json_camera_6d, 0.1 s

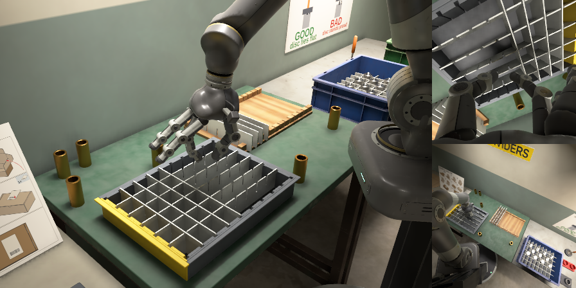R -20 21 996, -14 87 46, -92 5 -38, 23, tips 0 -24 175, 30 124 157, 0 22 178, -30 124 157. Base. Camera 1501, 2 -86 -51
{"arm": {"position": [-0.020, 0.021, 0.996], "rotation": [0.360, 0.481, -0.799, -0.922, 0.052, -0.384], "gripper": 0.023, "thumb": [0.000, -0.024, 0.175], "index": [0.030, 0.124, 0.157], "middle": [0.000, 0.022, 0.178], "ring": [-0.030, 0.124, 0.157]}, "base": [0.000, 0.000, 0.000]}

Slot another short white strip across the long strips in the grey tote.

{"arm": {"position": [-0.017, 0.010, 1.016], "rotation": [0.206, 0.502, -0.840, -0.968, -0.019, -0.249], "gripper": 0.023, "thumb": [0.000, -0.024, 0.175], "index": [0.030, 0.124, 0.157], "middle": [0.000, 0.022, 0.178], "ring": [-0.030, 0.125, 0.157]}, "base": [0.000, 0.000, 0.000]}
